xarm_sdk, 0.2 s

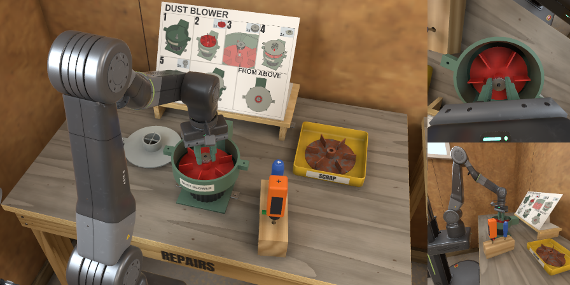R 447 -94 135, 0 0 -100, -53 85 0, 27. Base. Camera -324 -365 997, 68 22 -70, 28 -96 -3
arm.set_servo_cartesian([446.9, -94.2, 134.8, 179.9, -0.2, -147.7])
arm.set_gripper_position(207)
base.move(0.0, 0.0, 0.0)

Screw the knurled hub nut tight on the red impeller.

arm.set_servo_cartesian([447.5, -93.4, 136.3, 180.1, -0.1, -165.9])
arm.set_gripper_position(292)
base.move(0.0, 0.1, 0.0)
